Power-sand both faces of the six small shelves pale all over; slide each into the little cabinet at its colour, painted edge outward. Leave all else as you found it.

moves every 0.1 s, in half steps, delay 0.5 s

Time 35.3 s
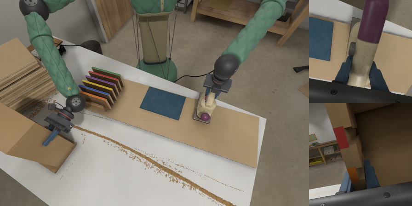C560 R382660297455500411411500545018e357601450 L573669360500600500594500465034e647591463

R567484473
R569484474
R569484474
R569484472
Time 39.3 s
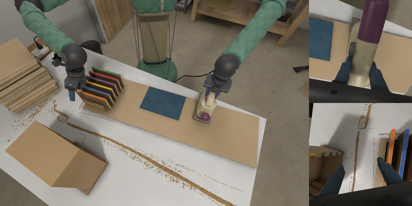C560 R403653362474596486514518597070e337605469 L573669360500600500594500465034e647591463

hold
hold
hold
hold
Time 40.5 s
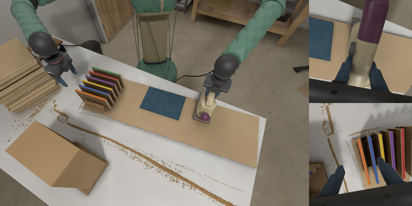C560 R397651375500600500534500594070e327606482 L573669360500600500594500465034e647591463

R536546492
R547564488500502500475
R552574485
R549576487500500500495e540534454
R537568491e534524460
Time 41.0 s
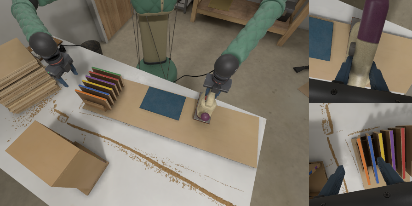C560 R399653375500600500534500594055e328607481 L573669360500600500594500465034e647591463

R522554495498500501500e526524472
R511548500
R505544502
R502532504
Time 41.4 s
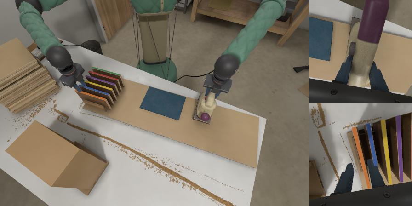C560 R407667372500600500535500594025e332612476 L573669360500600500594500465034e647591463

R502520504
R501508502
hold
hold
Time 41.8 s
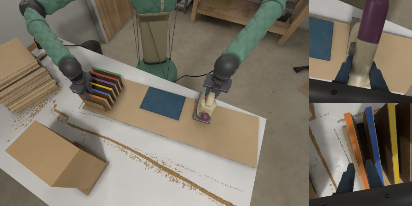C560 R411681370500600500535500594025e335617473 L573669360500600500594500465034e647591463

R502494504500500500475
hold
hold
hold
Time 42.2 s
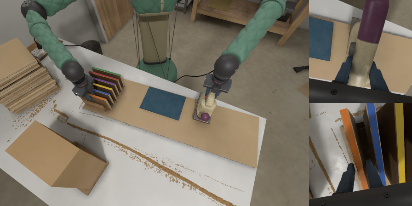C560 R411684370500600500535500594025e336618473 L573669360500600500594500465034e647591463

hold
hold
hold
hold
hold
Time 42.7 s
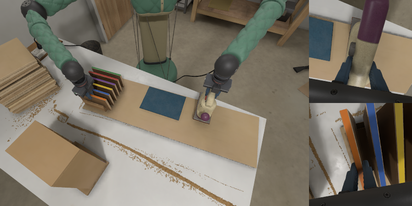C560 R411684370500600500535500594011e335618473 L573669360500600500594500465034e647591463

hold
R503496501
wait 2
R503496501
hold
R503494501
R503478503
R503454503
R501426502
R501406502e510474483
R502396504496500502500e508466484
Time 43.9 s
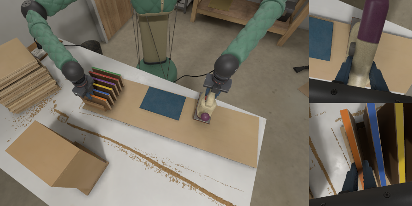C560 R411684370500600500535500594011e336618473 L573669360500600500594500465034e647591463

R505390502491500504500
R520398503480500508500
R543406504467500514500
R577438514457500517500
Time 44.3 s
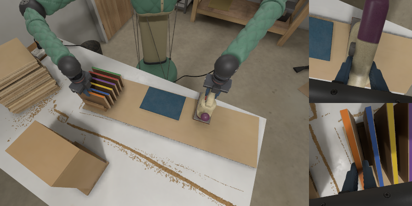C560 R411674370500600500535500594011e335616473 L573669360500600500594500465034e647591463

R606468522453500517500e529498465
R623490526451498518500
R625498527455498516500
R622510528462500513500
